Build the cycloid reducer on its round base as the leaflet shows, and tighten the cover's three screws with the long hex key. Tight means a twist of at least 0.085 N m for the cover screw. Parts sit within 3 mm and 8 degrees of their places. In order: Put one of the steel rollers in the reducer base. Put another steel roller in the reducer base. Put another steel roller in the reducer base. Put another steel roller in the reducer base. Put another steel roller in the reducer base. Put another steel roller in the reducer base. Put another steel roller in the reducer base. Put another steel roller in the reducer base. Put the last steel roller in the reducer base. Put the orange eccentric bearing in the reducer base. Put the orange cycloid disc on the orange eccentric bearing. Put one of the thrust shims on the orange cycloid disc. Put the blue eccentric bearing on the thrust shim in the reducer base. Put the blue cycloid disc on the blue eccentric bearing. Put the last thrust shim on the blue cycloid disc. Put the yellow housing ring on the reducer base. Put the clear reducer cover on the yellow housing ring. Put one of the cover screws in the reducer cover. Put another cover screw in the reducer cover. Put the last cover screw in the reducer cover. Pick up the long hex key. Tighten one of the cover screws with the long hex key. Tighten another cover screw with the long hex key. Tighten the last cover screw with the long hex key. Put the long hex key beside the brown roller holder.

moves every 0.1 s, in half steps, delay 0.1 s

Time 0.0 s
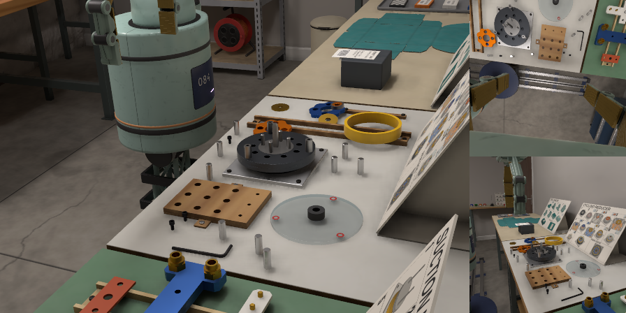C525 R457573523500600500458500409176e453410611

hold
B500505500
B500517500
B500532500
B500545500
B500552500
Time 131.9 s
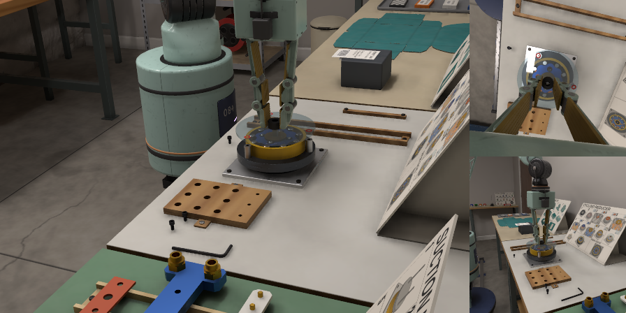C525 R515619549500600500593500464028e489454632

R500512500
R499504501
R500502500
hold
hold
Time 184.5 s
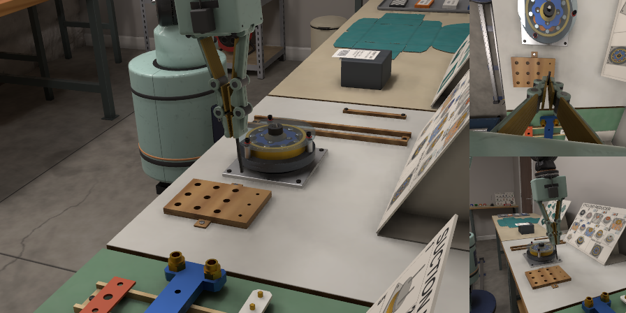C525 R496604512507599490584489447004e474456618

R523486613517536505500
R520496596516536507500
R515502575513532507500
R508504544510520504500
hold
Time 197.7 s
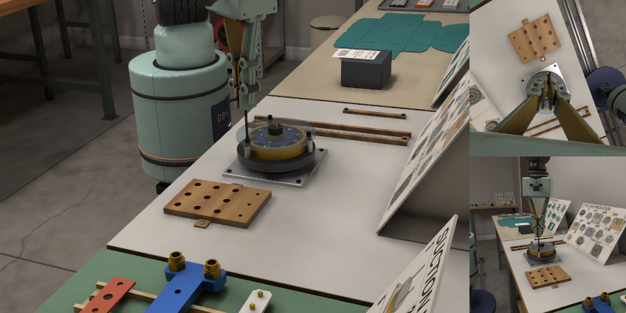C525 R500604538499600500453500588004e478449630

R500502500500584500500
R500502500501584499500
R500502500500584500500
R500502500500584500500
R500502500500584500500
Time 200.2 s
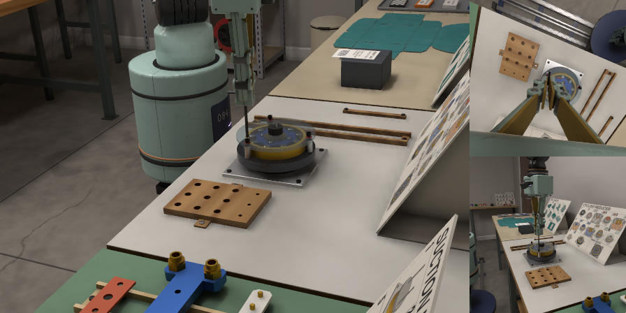C525 R500602538500600500512500599004e478448631

R500500500500414500500
R500500500500414500500
R500500500500414500500
R500500500500416500500
R500500500500416500500
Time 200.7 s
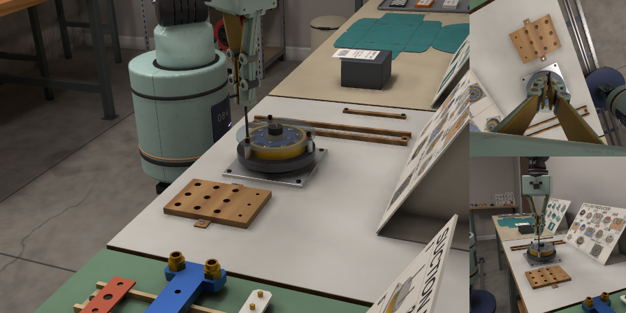C525 R500602538500600500439500579004e478448631

R500500500500416500500
R500500500500414500500
R500500500500414500500
R500500500500414500500
R500500500500416500500
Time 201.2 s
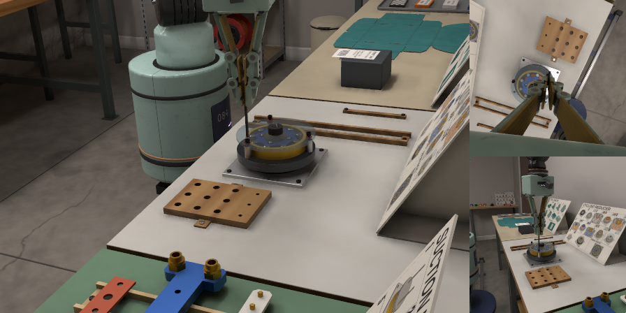C525 R500602538500600500401500514004e478448631

R499500501500416500500
R499500501500414500500
R500500500500414500500
R500500500500414500500
R501500501500414500500
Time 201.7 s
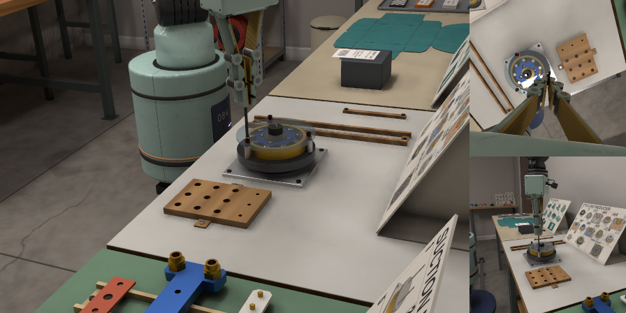C525 R500602538500600500419500441004e478448631

R500500500500414500500
R500500500500416500500
R500500500500416500500
R500500500500414500500
R500500500500414500500
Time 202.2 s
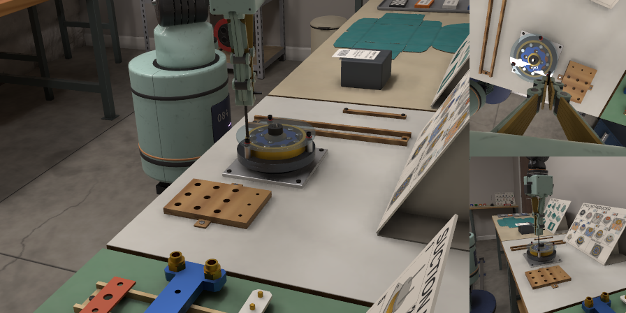C525 R500602538500600500484500401004e478448631

R500500500500416500500
R499500501500416500500
R499500501500414500500
R500500500500414500500
R500500497500414500500
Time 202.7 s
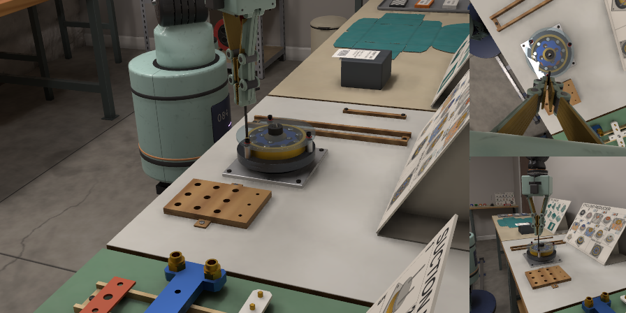C525 R500602538500600500558500418004e478448631

R499500499500430500500
R500502500500462500500
R500506500
R500508500
R500510500
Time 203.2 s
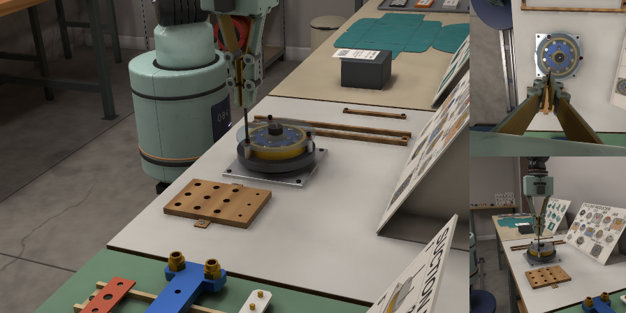C525 R500603538500600500585500448004e478448630

R500508500
R500506500
hold
hold
R500502500500534500500
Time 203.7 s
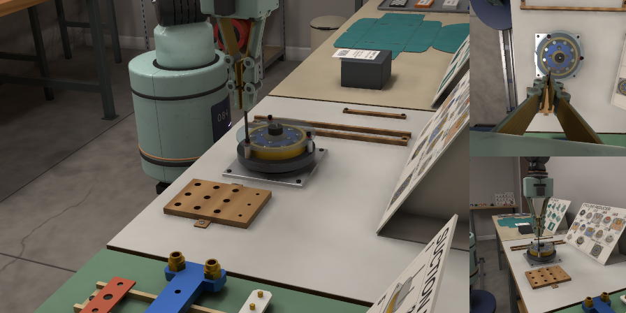C525 R500604538500600500585500448004e478449630

R500502500500568500500
R500502500500584500500
R500502500500586500500
R500502500500586500500
R500502500500586500500
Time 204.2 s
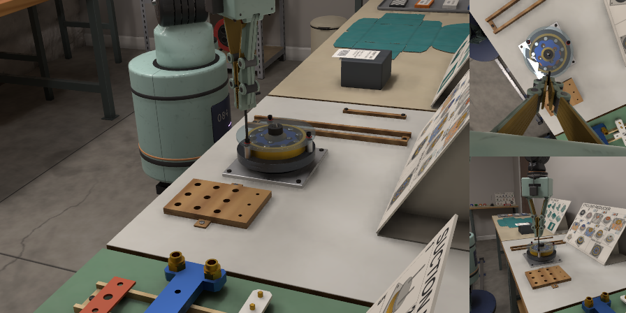C525 R500604538500600500540500408004e478449630

R500502500500586500500
R500502500500586500500
R500502500500586500500
R500502500500584500500
R500502500500586500500
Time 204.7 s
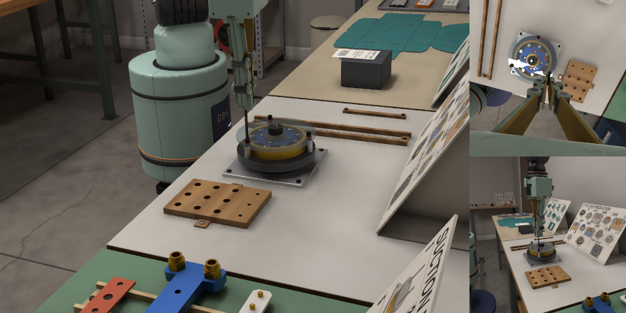C525 R500604538500600500465500406004e478449630

R500502500500586500500
R500502500500586500500
R501502499500586500500
R501502499500586500500
R500502500500584500500
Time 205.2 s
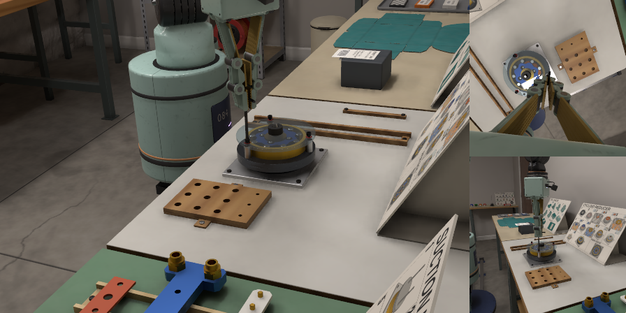C525 R500604538500600500410499457004e478449630

R500502500500584500500
R500502500500586500500
R500502500501586499500
R500502500501584499500
R500502500499584499500
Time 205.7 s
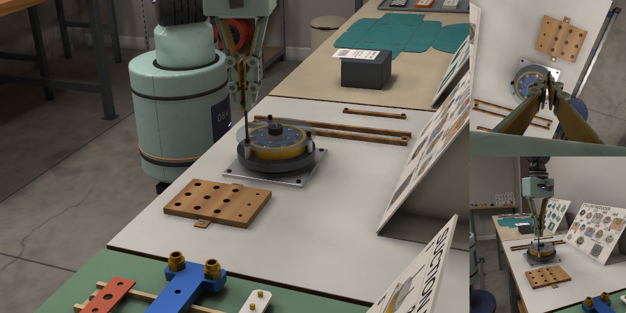C525 R500604538500600500405500531004e478449630

R500502500500584500500
R500502500500584500500
R501502499501584499500
R500502500500584500500
R500502500500584500500
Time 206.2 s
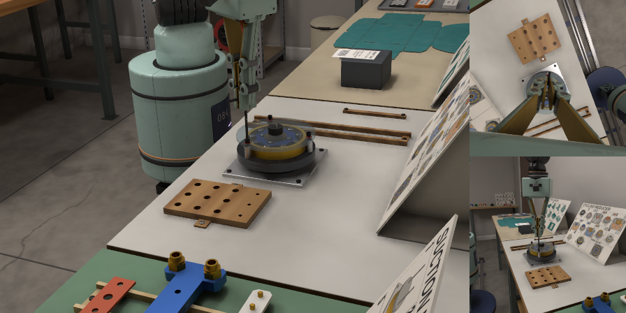C525 R500604538500600500453500588004e478449630

R500502500499584499500
R499502499500584497500
R499502499501584499500
R501502499500586500500
R500502500499584501500
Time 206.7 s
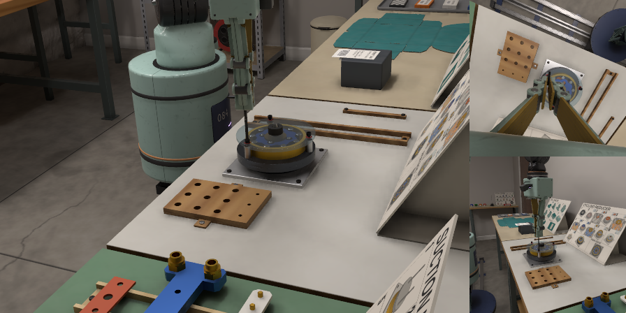C525 R500604538500600501527499596004e478449630

R500502500499584501500
R500502500499584499500
R500502500500584500500
R500502500500574500500
R500502500500544500500
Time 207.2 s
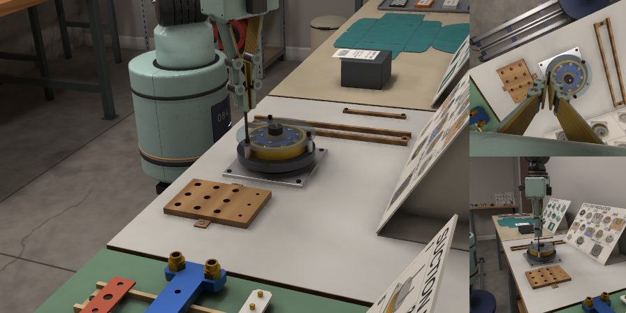C525 R500604538500600500586500551004e478449630

hold
hold
R500496500
R500492500
R500488500500488500500
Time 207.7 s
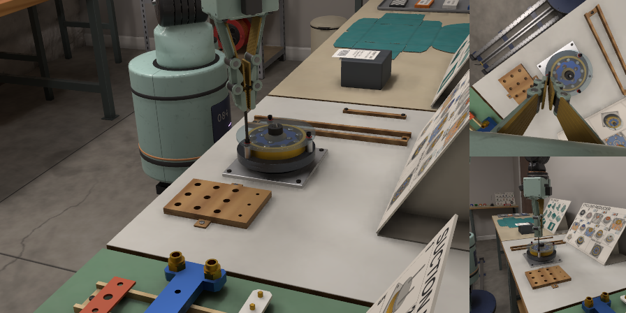C525 R500604538500600500592500540004e478449630

R500490500500472500500
R500494500500448500500
R500498500500428500500
R500500500500416500500
R500500500500414500500
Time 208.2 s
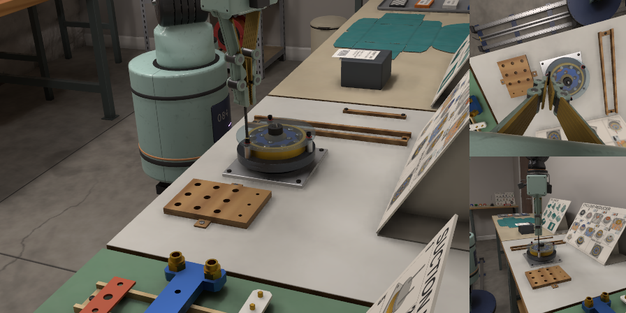C525 R500602538500600500567500574004e478448631

R500500500501416501500
R500500500501416501500
R501500499500414500500
R500500500501414499500
R500500500500416500500
